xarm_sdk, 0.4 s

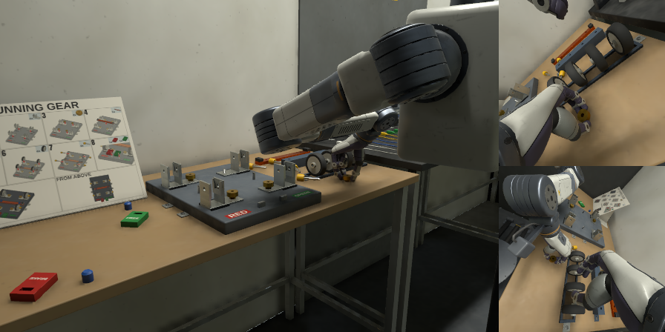R 395 -290 991, 0 0 -100, 47 88 0, 36, tips 15 21 124, 24 73 125, 6 72 125, -10 40 66, -22 39 60. L 375 -171 837, -1 0 -100, -99 15 1, 20, tips 16 -30 124, 24 -65 125, 6 -65 125, -10 -40 63, -21 -39 57. Base. Camera -167 830 1164, 66 -70 -25, -73 -68 -2
right.set_servo_cartesian([395.3, -290.2, 990.8, 179.8, 0.2, 152.1])
right.set_gripper_position(319)
right.move_thumb(14.6, 21.3, 124.0)
right.move_index(23.8, 72.6, 125.3)
right.move_middle(6.2, 72.2, 125.2)
right.move_ring(-10.0, 40.2, 65.9)
right.move_little(-21.6, 39.2, 59.9)
left.set_servo_cartesian([375.3, -170.6, 836.6, 179.7, 0.1, -98.7])
left.set_gripper_position(176)
left.move_thumb(15.5, -30.1, 123.7)
left.move_index(23.7, -65.1, 125.3)
left.move_middle(5.8, -64.9, 124.9)
left.move_ring(-9.7, -40.0, 63.2)
left.move_little(-20.9, -39.4, 56.7)
base.move(0.0, 0.0, 0.0)

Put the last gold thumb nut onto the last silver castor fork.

right.set_gripper_position(321)
right.move_thumb(14.5, 21.4, 124.0)
right.move_index(24.5, 72.4, 125.4)
right.move_ring(-10.1, 40.2, 65.8)
right.move_little(-21.0, 39.2, 59.1)
left.set_servo_cartesian([385.2, -161.2, 906.2, 179.7, 0.1, -98.7])
left.set_gripper_position(40)
left.move_thumb(16.9, -46.2, 118.6)
left.move_index(22.6, -55.1, 122.0)
left.move_middle(5.5, -56.6, 122.1)
left.move_ring(-9.7, -40.1, 59.1)
left.move_little(-20.9, -40.1, 53.4)
